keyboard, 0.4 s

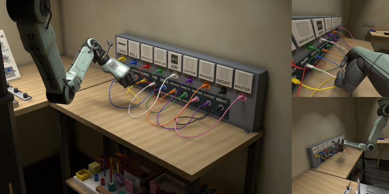R -81 708 1818, 37 86 36, 70 0 -71, 7, tips 22 37 128, 24 75 129, 8 52 89, -13 48 79. Camera 1620, 0 39 92, 100 0 0

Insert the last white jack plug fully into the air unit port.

> d32 f14 w31 x1 thumb 0 0 1 index 0 0 1 middle 0 1 0 ring 1 0 1
